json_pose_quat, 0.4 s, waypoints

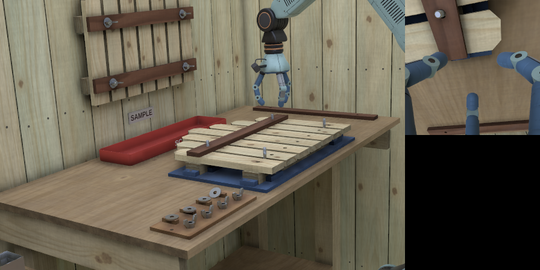R 475 -142 106, -2 2 -100, 68 -73 -2, 69, tips 0 -43 146, 37 21 147, -37 21 147. Base. Camera -215 1596 467, 47 -85 -24, -88 -47 -6
{"arm": {"position": [0.475, -0.142, 0.106], "rotation": [0.011, -0.931, -0.365, 0.004], "gripper": 0.069, "thumb": [0.000, -0.043, 0.146], "index": [0.037, 0.021, 0.147], "middle": [-0.037, 0.021, 0.147]}, "base": [0.000, 0.000, 0.000]}

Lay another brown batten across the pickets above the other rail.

{"arm": {"position": [0.464, -0.289, 0.106], "rotation": [0.006, -0.987, -0.160, 0.004], "middle": [-0.036, 0.022, 0.147]}}
